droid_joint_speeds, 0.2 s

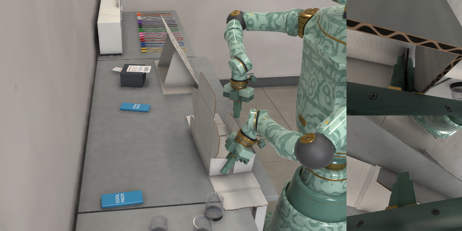R joints 89 45 -107 126 96 -83 62, 354 -150 75, -1 9 -100, -73 68 7, 0. L joints 72 34 -100 113 59 -94 124, 465 123 25, 48 4 -87, -9 100 -1, 2. Torso joints 329. Base. Camera 759 1128 856, -10 -85 -51, -99 11 1

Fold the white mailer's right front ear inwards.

[-0.21, 0.20, 0.09, -0.39, -0.10, 0.39, 0.27, 1.00, 0.00, 0.01, 0.00, -0.01, 0.00, 0.01, -0.01, 1.00, 0.000, 0.000, 0.000, 0.00]
